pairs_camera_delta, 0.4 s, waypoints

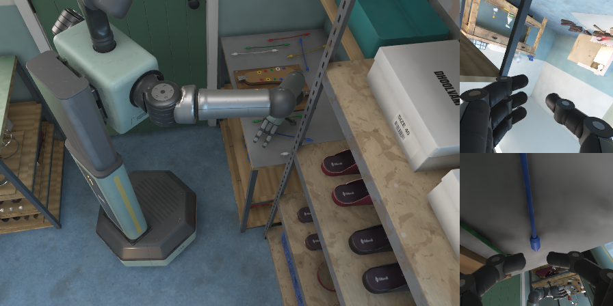R 145 -115 1605, -45 46 76, -23 77 -60, 22, tips 0 -21 129, 23 103 129, 0 19 131, -23 103 129. L -717 -57 1709, -61 68 -40, 75 66 -3, 22, tips 0 21 145, 23 -19 147, 0 -19 147, -23 -19 147. Base. Camera 2089, 4 -54 -84

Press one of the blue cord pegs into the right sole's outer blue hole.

R: position x=-1 y=+5 z=+5 rotation rx=-0.2 ry=-0.2 rz=-0.7 thumb thumb_x=+0 thumb_y=+0 thumb_z=+0 index index_x=+0 index_y=+0 index_z=+0 middle middle_x=+0 middle_y=+0 middle_z=+0 ring ring_x=+0 ring_y=+0 ring_z=+0 | L: position x=+0 y=+0 z=+0 thumb thumb_x=+0 thumb_y=+1 thumb_z=+0 index index_x=+0 index_y=+0 index_z=+0 middle middle_x=+0 middle_y=+0 middle_z=+0 ring ring_x=+0 ring_y=+0 ring_z=+0 | base forward=+0 left=+0 turn_left=+0.0
